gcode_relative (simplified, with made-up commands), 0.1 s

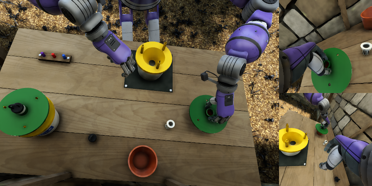R 477 -214 239, 0 0 -100, 66 75 0, 48, tips 15 15 124, 21 79 125, 4 78 125, -13 79 122. L 677 128 104, 0 0 -100, -100 -4 0, 31, tips 15 -20 124, 21 -67 126, 4 -67 126, -12 -66 122. Base. Camera 781 -251 751, -34 15 -93, 19 98 9

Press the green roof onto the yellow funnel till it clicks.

T1 G91 G1 X0.0 Y0.0 Z0.0 A0.0 B0.0 C0.0 S47.7
T2 G91 G1 X0.0 Y0.0 Z7.9 A0.0 B0.0 C0.0 S14.0
T2 M100 (thumb) 1.0 -9.5 -2.5
T2 M100 (index) -0.5 4.8 -1.6
T2 M100 (middle) 0.0 2.2 -0.4
